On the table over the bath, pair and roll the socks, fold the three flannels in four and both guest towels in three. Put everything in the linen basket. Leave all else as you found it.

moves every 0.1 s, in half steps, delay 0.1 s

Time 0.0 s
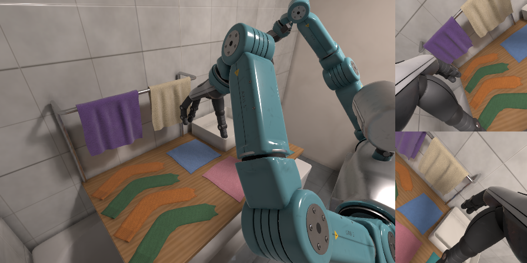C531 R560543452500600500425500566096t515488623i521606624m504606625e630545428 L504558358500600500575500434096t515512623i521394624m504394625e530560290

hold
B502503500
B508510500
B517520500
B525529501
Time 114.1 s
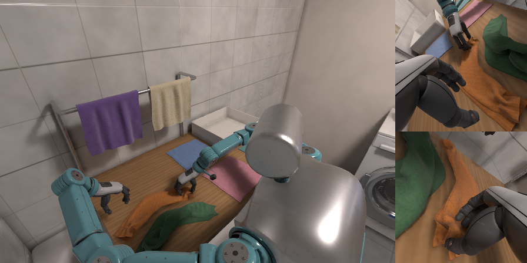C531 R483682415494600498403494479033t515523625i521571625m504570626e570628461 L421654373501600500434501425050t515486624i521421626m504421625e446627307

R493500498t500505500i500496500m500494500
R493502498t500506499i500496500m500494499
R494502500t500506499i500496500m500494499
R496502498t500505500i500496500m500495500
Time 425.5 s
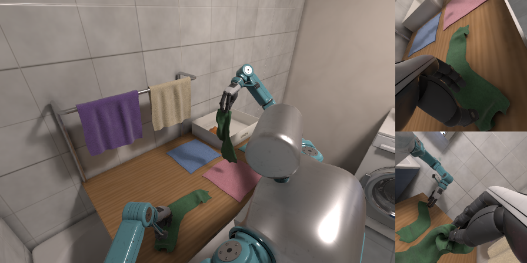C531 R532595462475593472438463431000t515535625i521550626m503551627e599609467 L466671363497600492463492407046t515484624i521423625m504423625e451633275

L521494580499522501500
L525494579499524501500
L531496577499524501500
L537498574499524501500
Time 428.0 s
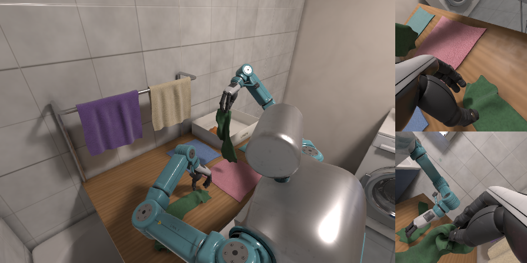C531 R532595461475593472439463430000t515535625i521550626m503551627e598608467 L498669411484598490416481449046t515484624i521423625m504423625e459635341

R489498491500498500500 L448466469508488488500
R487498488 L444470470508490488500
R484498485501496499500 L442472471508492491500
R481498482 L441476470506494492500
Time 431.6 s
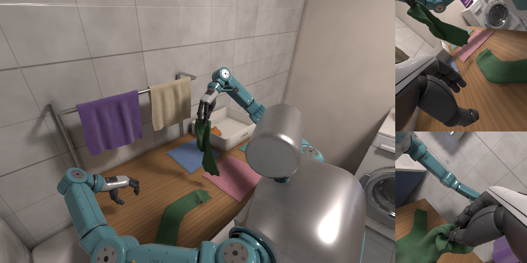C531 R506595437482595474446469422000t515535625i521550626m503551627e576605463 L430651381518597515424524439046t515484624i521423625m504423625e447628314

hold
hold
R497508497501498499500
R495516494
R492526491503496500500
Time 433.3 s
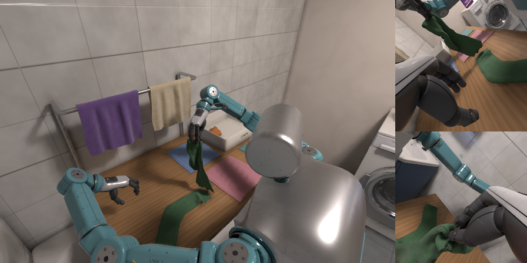C531 R496615423489597480453477415000t516535625i521550626m503551627e568613461 L430651381518597515424524439046t515484624i521423625m504423625e447628314

R482522471
R483524469503498497500
R483524469503498497500
R483524469504498499500
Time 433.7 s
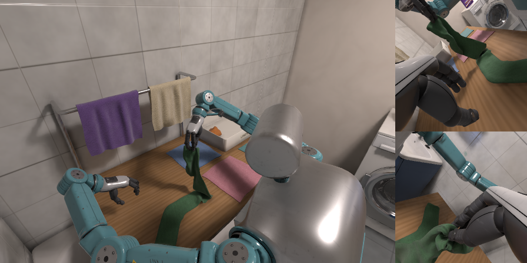C531 R492620417491598482454480413000t516535625i521550626m503551627e564614459 L430651381518597515424524439046t515484624i521423625m504423625e447628314

R483524472503498500500
R483526472501496499500
R484526474501496499500
R486526472503498500500
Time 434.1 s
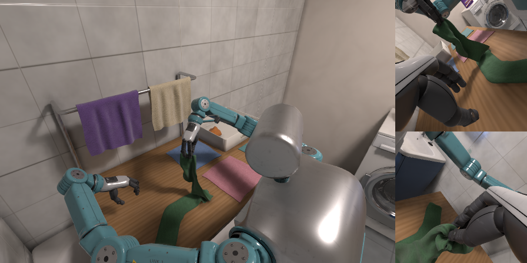C531 R489626411492598484456482412000t516535625i521550626m503551627e560617456 L430651381518597515424524439046t515484624i521423625m504423625e447628314

R486526472503498500500
R484528474
R484528474501498499500
R486528472501498499500e485502489
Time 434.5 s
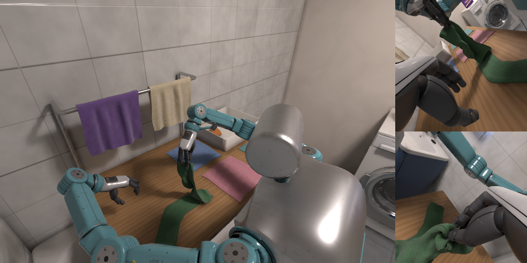C531 R485631405492599485457483411000t516535625i521550626m503551627e557619454 L430651381518597515424524439046t515484624i521423625m504423625e447628314

R486528472501498499500
R484526474503498500500
R484528474503496500500
R484528474
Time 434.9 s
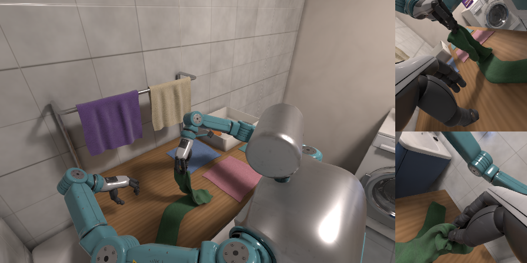C531 R482637399494599487459485410000t516535625i521550626m503551627e553620451 L430651381518597515424524439046t515484624i521423625m504423625e447628314

R486528472501496499500
R489528472501496499500
R487528471501496499500
R487528474
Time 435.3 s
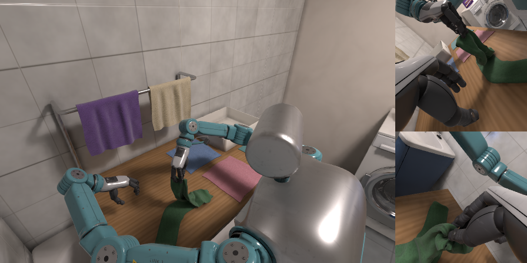C531 R479643394495599488461487409000t516535625i521550626m503551627e549623448 L430651381518597515424524439046t515484624i521423625m504423625e447628314

R487528474501496501500
R487528474503496500500
R487528471501496499500
R487528471500496500500
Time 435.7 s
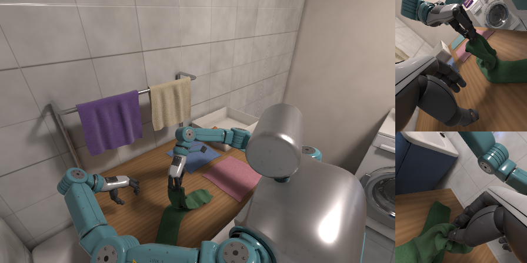C531 R477649388496599489464488408000t516535625i521550626m503551627e546625444 L430651381518597515424524439046t515484624i521423625m504423625e447628314

R487528474501496501500
R490526477
R493522480501498499500
R494516484
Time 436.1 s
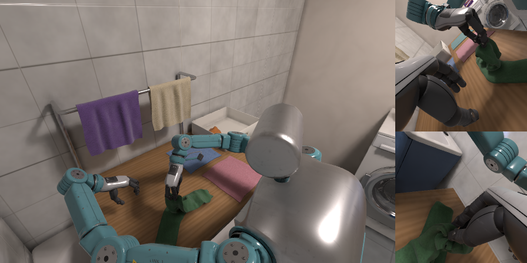C531 R474655382496599490466489407000t516535625i521550626m503551627e543628440 L430651381518597515424524439046t515484624i521423625m504423625e447628314

R495512488500498500500
R497506494
hold
hold
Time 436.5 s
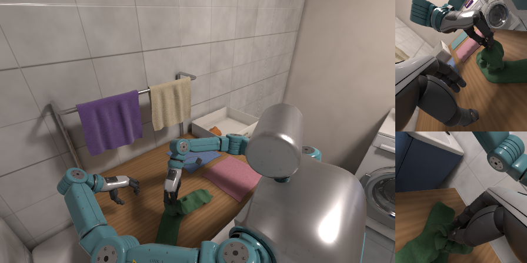C531 R473657380496599490467489406000t516535625i521550626m503551627e542629439 L430651381518597515424524439046t515484624i521423625m504423625e447628314

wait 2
R497504494503498500500
R496510487503496500500
R497516481503494500500
R496520477504494499500e488502484
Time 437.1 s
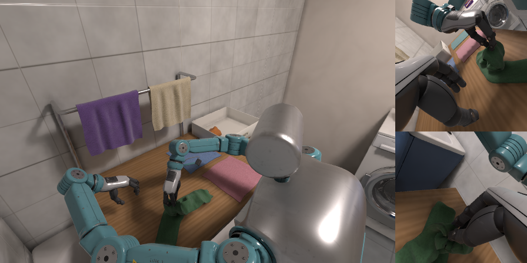C531 R473659379496600491469490406000t516535625i521550626m503551627e541629437 L430651381518597515424524439046t515484624i521423625m504423625e447628314

R496524474504492499500e484498479
R494524473504492499500e485492481
R496524471504492499500e484486482
R496524471504492499500e484484482
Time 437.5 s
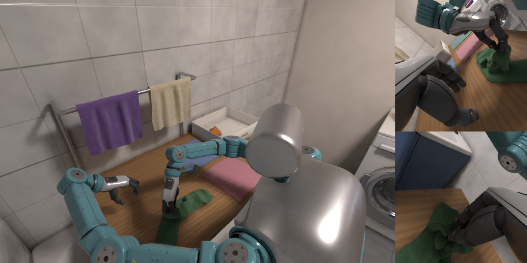C531 R472664373498600494474494404000t516535625i521550626m503551627e537627433 L430651381518597515424524439046t515484624i521423625m504423625e447628314

R496524471503490500500e484484479
R494524473503492500500e484484476
R496526474504492499500e484488474
R496526474e484496474
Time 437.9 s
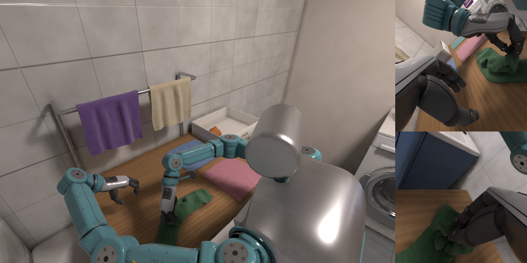C531 R471669367499600497480497402000t516535625i521550626m503551627e534624428 L430651381518597515424524439046t515484624i521423625m504423625e447628314

R494526473503494500500
R494524473503494500500
R496522477503494500500
R497520481503496500500
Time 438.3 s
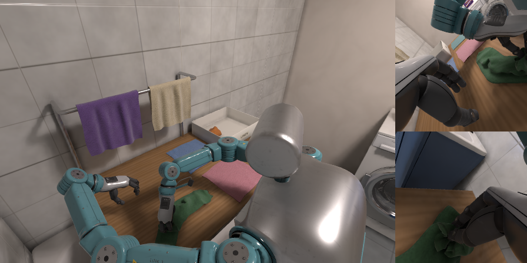C531 R470675362500600499485499401000t516535625i521550626m503550627e531626422 L430651381518597515424524439046t515484624i521423625m504423625e447628314

R497516484
R498510489500498500500
hold
hold
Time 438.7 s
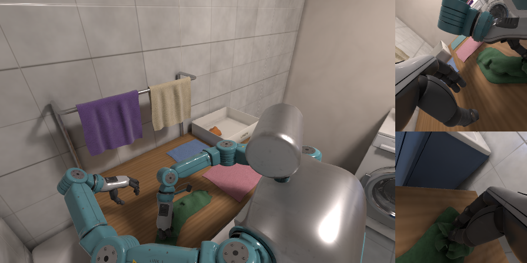C531 R469678359500600500487500401000t516535625i521550626m503550627e530627419 L430651381518597515424524439046t515484624i521423625m504423625e447628314

R500500500
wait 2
R500500497497500500500t500508497i500498499m501502498
R499502496494500500500t499494499i500515502m500515500
R499502496493500501500t499485499i500523500m500521499
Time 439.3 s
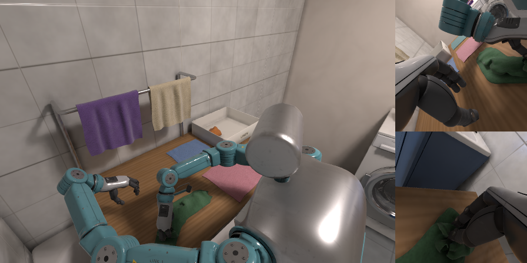C531 R469678358500600498487498401004t516534625i521551626m504555626e530628419 L430651381518597515424524439046t515484624i521423625m504423625e447628314

R499502496493500501500t499484499i499524500m500516499
R499502496493500501500t500489500i500517499m500511500
R499502496t500496500i500506499m500505500
R500502494496500501500
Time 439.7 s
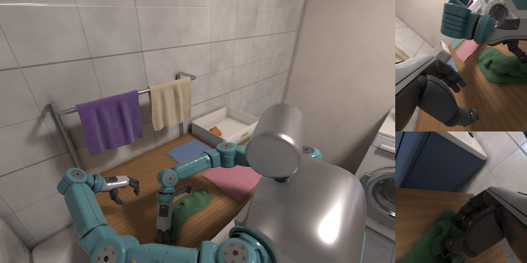C531 R469678357499600493487493401040t515519624i521576626m504574625e531630420 L430651381518597515424524439046t515484624i521423625m504423625e447628314

R500502494493500501500
R499502496493500501500
R499502496493500501500
R500502494493498501500
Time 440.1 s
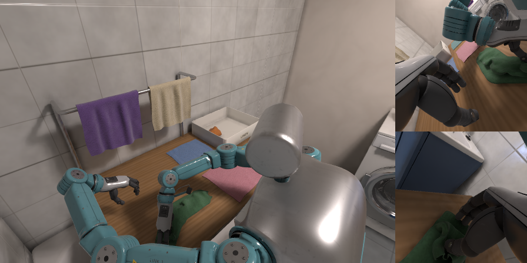C531 R469679356498599488487488402040t515519624i521574626m504574625e531632420 L430651381518597515424524439046t515484624i521423625m504423625e447628314

R500502494493500501500
R499502496493500501500
R499502496494500500500
R500500497497500500500
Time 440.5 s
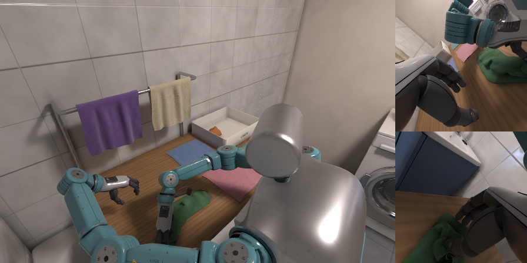C531 R469679355498599483487483402040t515519624i521574626m504574625e532634420 L430651381518597515424524439046t515484624i521423625m504423625e447628314

hold
R500500500
hold
R500500500
R500492500
R500482500497500500500
